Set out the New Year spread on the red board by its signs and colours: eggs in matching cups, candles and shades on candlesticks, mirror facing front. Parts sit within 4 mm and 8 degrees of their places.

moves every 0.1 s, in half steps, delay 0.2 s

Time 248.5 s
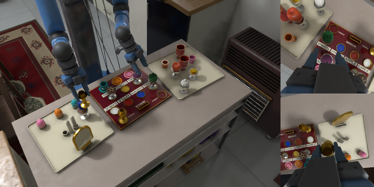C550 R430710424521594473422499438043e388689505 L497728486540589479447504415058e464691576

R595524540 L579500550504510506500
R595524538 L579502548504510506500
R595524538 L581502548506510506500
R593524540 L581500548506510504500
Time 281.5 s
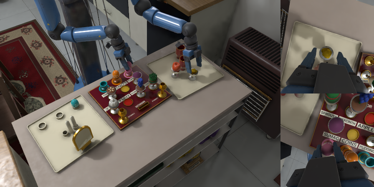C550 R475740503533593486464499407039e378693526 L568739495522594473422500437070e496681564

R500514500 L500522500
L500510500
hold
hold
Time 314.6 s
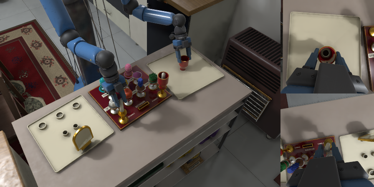C550 R470720421522594473422500437037e405683495 L557741516519588457408500460056e478691584

R500498500 L498498500500500500495
R500490500 L498488500
R500476500 L498472500
R498458498500502500500 L490450490
R494448496502506500500 L478436478
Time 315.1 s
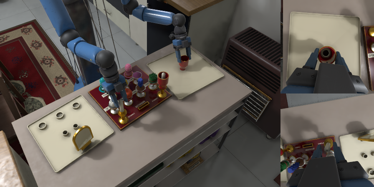C550 R470719421522594473422500437039e406682495 L557740516519588457408500460055e478691584

R482450488506514498500 L463432459
R470462477510524498500 L447432445
R467476473512530498500 L441432439
R467486473512530498493 L441434437
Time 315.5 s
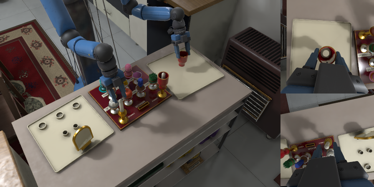C550 R468709420521594474419502442039e407681492 L552727511519588457409500460055e477691582

R464492475512530498500 L443434437
R464494475512530498500 L443434439
R466502475512530498500 L443434439
R467506473510530498500 L441436437
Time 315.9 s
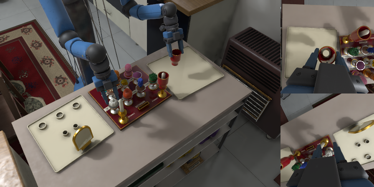C550 R461705414517596478408508463039e407678486 L539712497520588457409501460055e477690577

R465508473510530500500 L439442435
R464512475510530500500 L437448433
R466514475510530500500 L433458429
R466512475510530500500 L429468425
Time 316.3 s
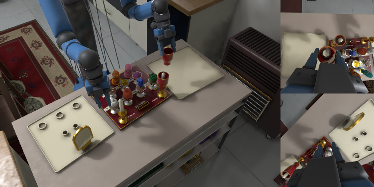C550 R454706408514598483402511483032e406676481 L528700485520588457409500460055e478687567

R465512473508530500500 L429476425
R465512473508530500500 L429484425
R464512475508530502500 L427490423
R466512475508530502500 L425490423
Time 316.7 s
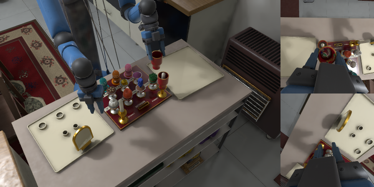C550 R446709402510599488401511510032e404673477 L511691466519588457409501459055e476682554

R466512475508530502500 L427490423
R466512475508532502500 L427490423
R467512473508532504500 L427490423
R466512475506530504500 L427492423
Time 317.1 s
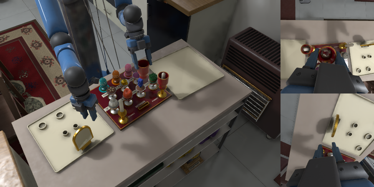C550 R438712396506600493406508534032e402670472 L495689448519588457409501460055e471676542

R466512477506528504500 L429498427
R470512479506526504500 L435502431
R478510484504520502500 L449508445
R486510490502512502500 L465514463
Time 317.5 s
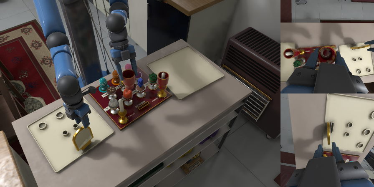C550 R430716390502600498417503555032e401666466 L479688431519588457409501459055e464667530

R492506496500506502500 L480512480
R496504498500504500500 L492508490
hold
L500500500
